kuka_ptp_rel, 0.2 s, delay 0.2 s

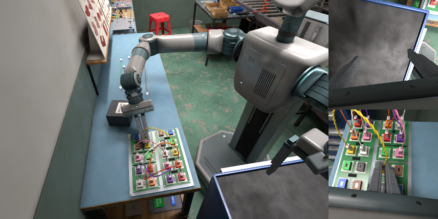R joints 84 39 -86 97 -77 57 -16, 652 -59 861, 7 61 -79, 93 -32 -16, 8. L joints 129 68 -100 116 -66 106 -130, 452 400 1063, 0 0 -100, 0 -100 0, 128. Torso joints 586. Base. Camera 805 403 1509, -33 -63 -70, -88 47 -1

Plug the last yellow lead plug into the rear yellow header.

R: PTP_REL {A1 -0.39, A2 1.09, A3 -0.21, A4 2.60, A5 -3.37, A6 -2.90, A7 0.84}
R: GRIP(0.0)
L: PTP_REL {A1 0.00, A2 -0.05, A3 0.00, A4 -0.03, A5 0.01, A6 0.00, A7 0.01}
